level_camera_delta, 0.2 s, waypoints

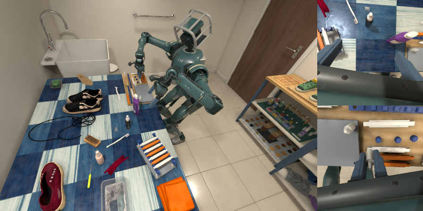R -105 757 1162, 0 100 0, -52 0 85, 15. L 10 579 661, -50 86 -6, -10 1 99, 110. Base. Camera 1594, 7 69 72, 100 -10 0

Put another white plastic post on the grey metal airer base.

R547501483500500499494 L500500500 B500500500
